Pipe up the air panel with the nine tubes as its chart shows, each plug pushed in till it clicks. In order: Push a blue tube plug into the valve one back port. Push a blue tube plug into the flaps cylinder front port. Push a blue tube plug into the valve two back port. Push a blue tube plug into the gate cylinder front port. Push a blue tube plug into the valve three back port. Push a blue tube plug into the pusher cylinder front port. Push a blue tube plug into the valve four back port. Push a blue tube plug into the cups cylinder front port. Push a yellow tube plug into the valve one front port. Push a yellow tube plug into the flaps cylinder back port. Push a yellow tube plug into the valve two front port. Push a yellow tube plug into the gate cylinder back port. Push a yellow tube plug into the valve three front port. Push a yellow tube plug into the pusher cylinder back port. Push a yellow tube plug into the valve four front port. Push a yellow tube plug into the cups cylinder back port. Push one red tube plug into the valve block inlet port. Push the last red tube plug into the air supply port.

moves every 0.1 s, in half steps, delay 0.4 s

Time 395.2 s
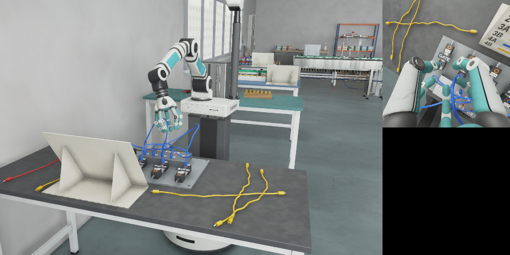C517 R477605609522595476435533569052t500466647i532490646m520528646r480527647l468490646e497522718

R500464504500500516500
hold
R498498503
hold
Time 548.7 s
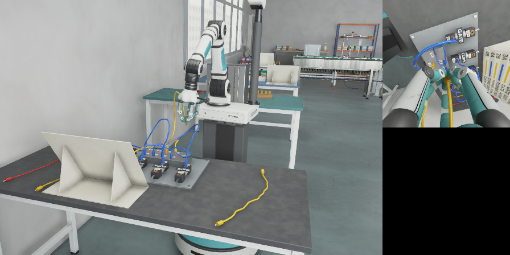C517 R494602627486599499401486496009t500489645i512497646m509511646r491510646l489496646e535497715

R485532387504538516500
R484536396503534515500
R487554423500526512500
R490580453499516509500
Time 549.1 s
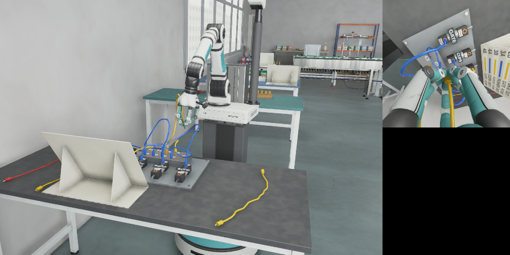C517 R492606611480598506403479514009t500489645i512497646m509511646r491510646l489496646e531507694

R496590479499508506500
R499586495
R499576502
R500566504
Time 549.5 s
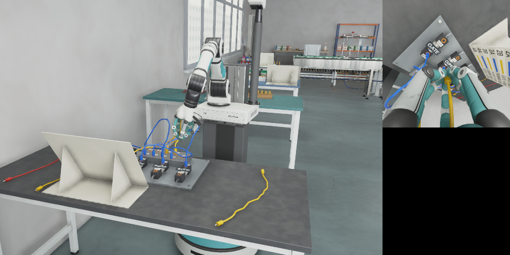C517 R489617591473595514411470535009t500489645i512497646m509511646r491510646l489496646e528525674

R500558504
R498550503
R499532502
hold
